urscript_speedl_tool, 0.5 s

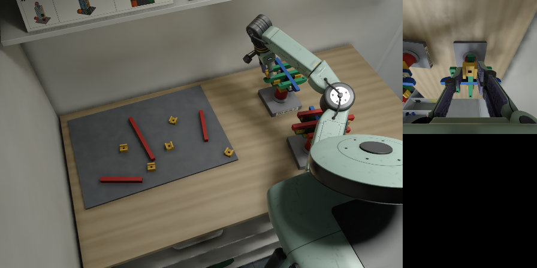R 287 1024 1047, 31 94 11, -33 0 94, 29. Base. Camera 1250, 1 81 58, 100 -1 0

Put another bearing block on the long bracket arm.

speedl(in_tool([0.006, 0.006, 0.005, 0.00, 0.00, 0.00]), a=5)
rq_move(253)
set_base([0.000, 0.000, 0.000])
